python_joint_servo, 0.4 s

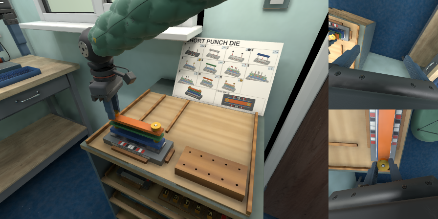R joints 128 9 -118 103 -55 66 155, 654 153 124, 0 0 -100, -98 -20 0, 27. L joints -8 128 26 114 130 -87 35, 590 404 324, 0 0 -100, 0 100 0, 110. Torso joints 473. Base. Camera 309 -171 431, 76 32 -56, 37 -93 -3
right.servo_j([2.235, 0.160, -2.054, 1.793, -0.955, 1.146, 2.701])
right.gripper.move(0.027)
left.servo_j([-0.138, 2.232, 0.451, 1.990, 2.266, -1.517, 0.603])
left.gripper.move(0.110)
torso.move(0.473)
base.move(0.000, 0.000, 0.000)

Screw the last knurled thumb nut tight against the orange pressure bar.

right.servo_j([2.250, 0.154, -2.068, 1.791, -0.936, 1.137, 2.787])
right.gripper.move(0.016)
